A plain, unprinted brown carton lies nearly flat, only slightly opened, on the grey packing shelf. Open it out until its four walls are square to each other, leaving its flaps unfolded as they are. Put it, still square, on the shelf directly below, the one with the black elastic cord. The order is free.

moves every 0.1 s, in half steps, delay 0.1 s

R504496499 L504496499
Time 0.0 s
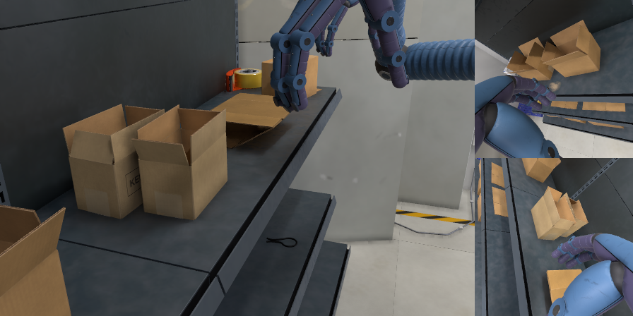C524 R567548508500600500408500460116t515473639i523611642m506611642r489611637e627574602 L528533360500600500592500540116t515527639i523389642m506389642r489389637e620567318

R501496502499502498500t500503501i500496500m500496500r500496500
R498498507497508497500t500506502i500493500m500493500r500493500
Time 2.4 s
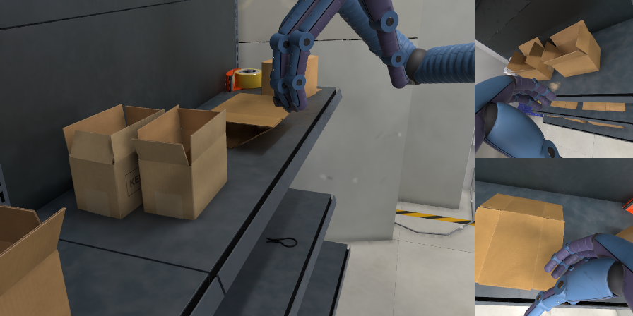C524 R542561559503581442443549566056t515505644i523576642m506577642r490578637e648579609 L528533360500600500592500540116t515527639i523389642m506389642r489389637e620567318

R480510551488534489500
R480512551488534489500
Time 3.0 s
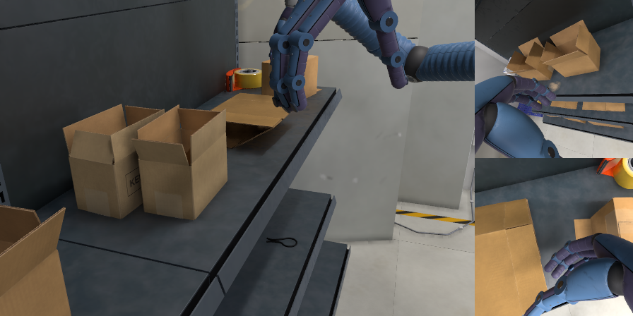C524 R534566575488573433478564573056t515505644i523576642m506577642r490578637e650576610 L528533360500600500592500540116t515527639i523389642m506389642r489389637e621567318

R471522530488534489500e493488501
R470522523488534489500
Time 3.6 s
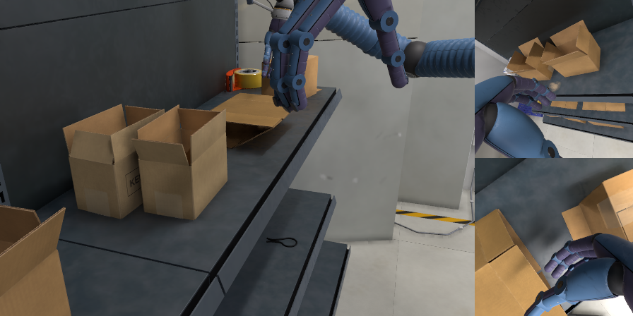C524 R524574581472566430511574566056t515505644i523576642m506577642r490578637e647574610 L528533360500600500592500540116t515527639i523389642m506389642r489389637e620567318

R493506498497512497500
hold
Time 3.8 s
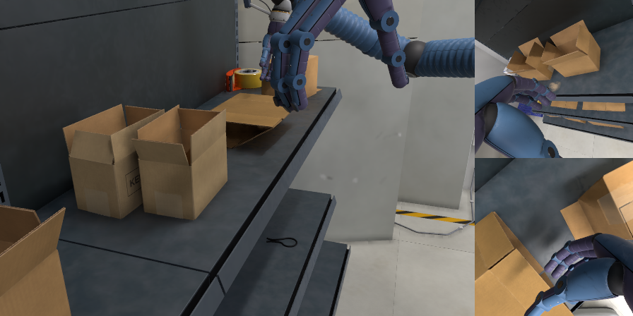C524 R522575581470566431516575564056t515505644i523576642m506577642r490578637e647574610 L528533360500600500592500540116t515527639i523389642m506389642r489389637e620567318

R502494499500500500500
hold
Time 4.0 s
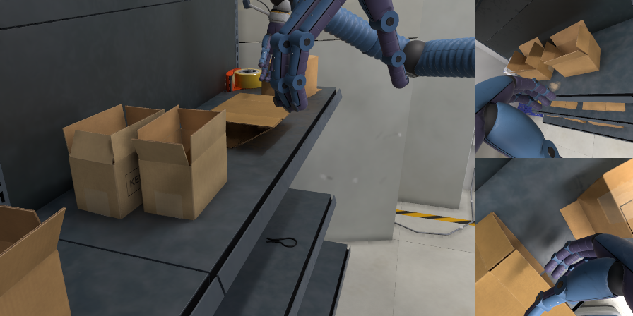C524 R522575581470566431516575564056t515505644i523576642m506577642r490578637e647574610 L528533360500600500592500540116t515527639i523389642m506389642r489389637e620567318

R503496497
R503496497
hold
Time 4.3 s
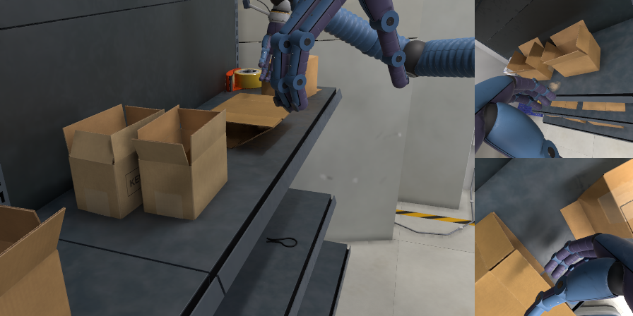C524 R522575581470566431516575564056t515505644i523576642m506577642r490578637e647574610 L528533360500600500592500540116t515527639i523389642m506389642r489389637e620567318

R505492496
hold
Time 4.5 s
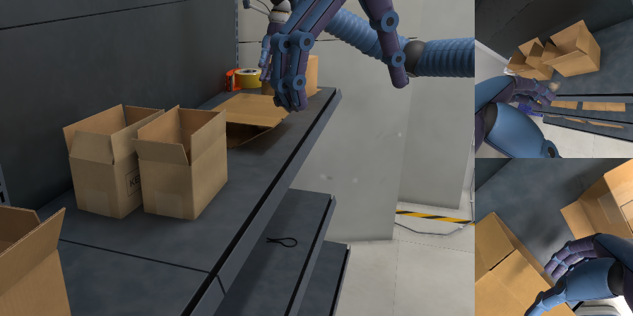C524 R522575581470566431516575564056t515505644i523576642m506577642r490578637e647574610 L528533360500600500592500540116t515527639i523389642m506389642r489389637e620567318

R505492496
R504494499
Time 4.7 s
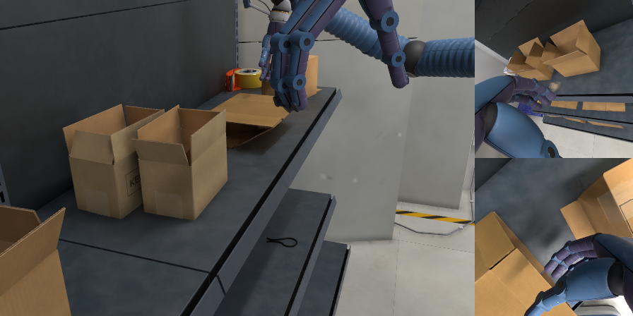C524 R522575580470566431516575564056t515505644i523576642m506577642r490578637e647574610 L528533360500600500592500540116t515527639i523389642m506389642r489389637e620567318

hold
hold
R502496499500502500500
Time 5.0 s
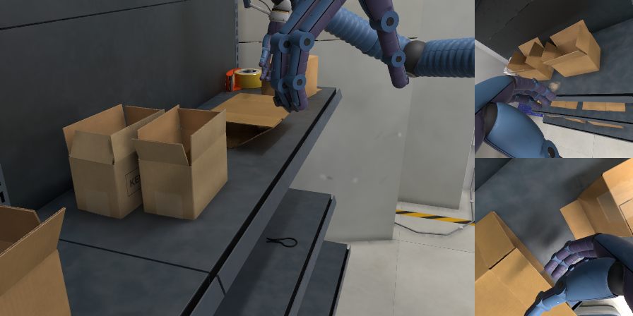C524 R523575580470566431516575564056t515505644i523576642m506577642r490578637e647574610 L528533360500600500592500540116t515527639i523389642m506389642r489389637e620567318

R500496500499504498500
R500494500496510495500
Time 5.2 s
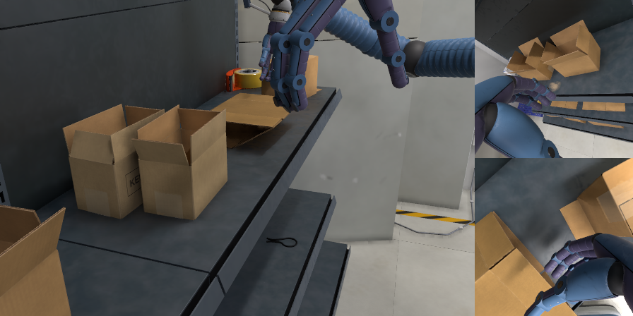C524 R522575580469566431516575564056t515505644i523576642m506577642r490578637e647574610 L528533360500600500592500540116t515527639i523389642m506389642r489389637e620567318

R498494501493514495500
R496496501493516495500
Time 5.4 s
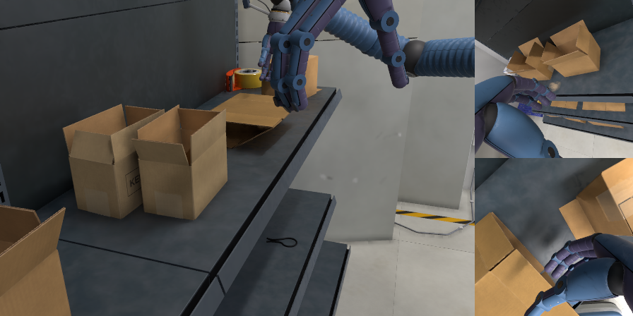C524 R522575581468565431520576563056t515505644i523576642m506577642r490578637e646573610 L528533360500600500592500540116t515527639i523389642m506389642r489389637e620567318

R496498501493518495500
R498496501496516495500
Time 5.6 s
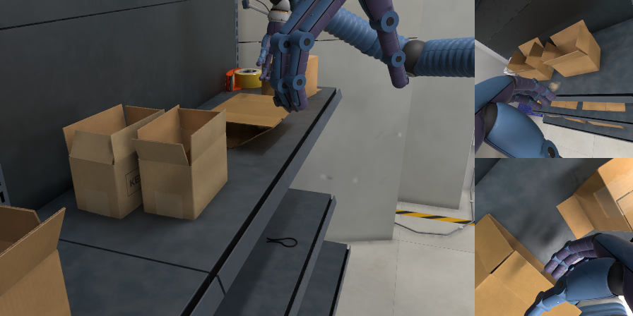C524 R521575581465564432526577558056t515505644i523576642m506577642r490578637e646573610 L528533360500600500592500540116t515527639i523389642m506389642r489389637e620567318

R500496500497510497500
hold
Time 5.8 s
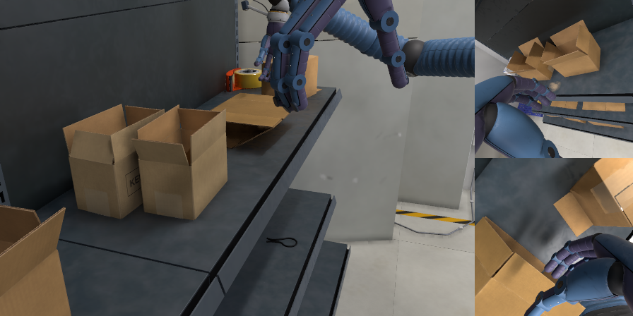C524 R520575581462563433530577556056t515505644i523576642m506577642r490578637e646573610 L528533360500600500592500540116t515527639i523389642m506389642r489389637e620567318

R502496499499502498500
hold
